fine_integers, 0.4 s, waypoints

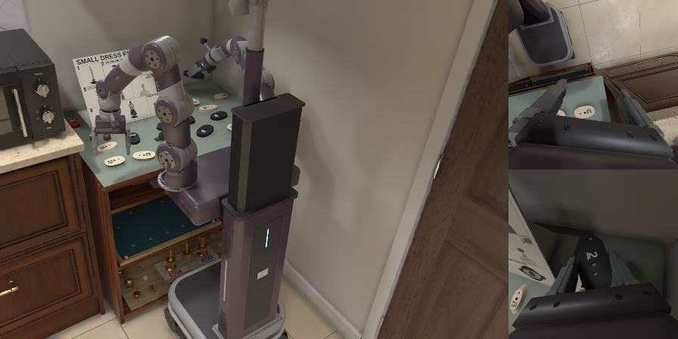R 730 -270 934, 67 29 -69, 39 -92 -1, 57. L 274 323 948, -10 9 -99, 39 92 5, 94. Base. Camera -1082 803 1884, 63 -52 -58, -59 -80 7
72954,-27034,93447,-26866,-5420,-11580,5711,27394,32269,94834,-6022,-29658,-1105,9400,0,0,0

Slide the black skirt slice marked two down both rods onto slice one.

64436,-17658,101987,-24100,-10056,-10104,4729,29989,27000,91520,-11693,-26859,-2007,9400,-17,-1,-1
